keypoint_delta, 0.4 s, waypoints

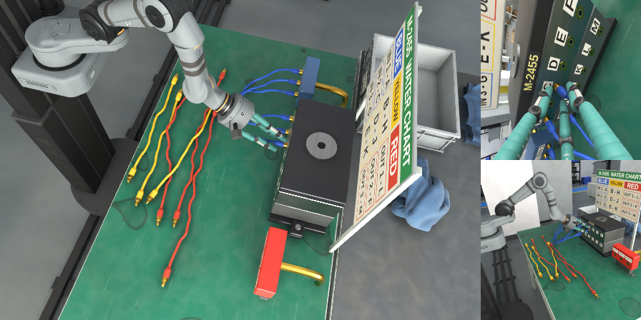R 167 930 577, 79 58 -20, -49 41 -77, 36. Base. Camera 1081, 5 88 48, 100 -6 0

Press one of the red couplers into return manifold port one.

R494494501500499501500499500 B500500500
